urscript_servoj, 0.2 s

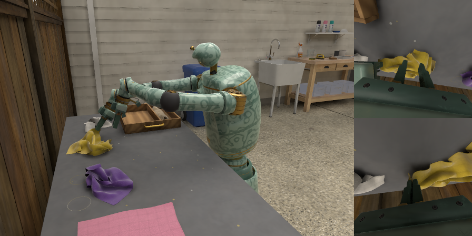R joints 102 9 -84 54 84 -67 47, 788 -42 54, 58 21 -79, -34 94 0, 2. L joints 114 14 -89 72 109 -103 95, 685 70 109, 35 3 -94, -9 100 0, 29. Torso joints 165. Base. Camera 603 1295 563, -18 -93 -33, -98 19 0
servoj([1.7866, 0.1638, -1.4613, 0.9369, 1.4587, -1.1688, 0.8246]) # right
rq_move(249) # right
servoj([1.9975, 0.2509, -1.5534, 1.2555, 1.9089, -1.7949, 1.6560]) # left
rq_move(188) # left
set_torso([0.165])
set_base([0.000, 0.000, 0.0000])

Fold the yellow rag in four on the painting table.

servoj([1.7866, 0.1640, -1.4611, 0.9367, 1.4590, -1.1685, 0.8235]) # right
rq_move(248) # right
servoj([1.9735, 0.2627, -1.5522, 1.2016, 1.9412, -1.8044, 1.6286]) # left
set_base([0.000, 0.000, -0.0002])
